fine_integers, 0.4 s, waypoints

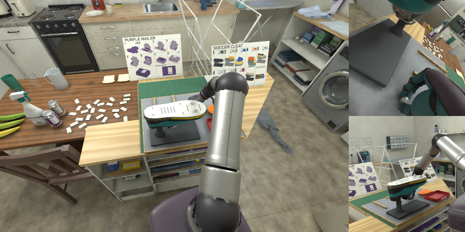R 597 -182 27, 0 1 -100, 20 98 1, 10, tips 14 33 124, 23 56 125, 7 59 126, -10 43 56, -22 42 51. Base. Camera 17 128 754, 62 -20 -76, -31 -95 0
59734,-18168,2704,3216,31241,109,956,1383,3303,12437,2314,5570,12470,658,5948,12600,-1009,4271,5558,-2176,4170,5055,0,0,0

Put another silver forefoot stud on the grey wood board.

59729,-18178,2601,3208,31242,94,858,1395,3192,12441,2329,5669,12471,660,6041,12596,-1023,4297,5525,-2107,4089,5116,-21,-52,0
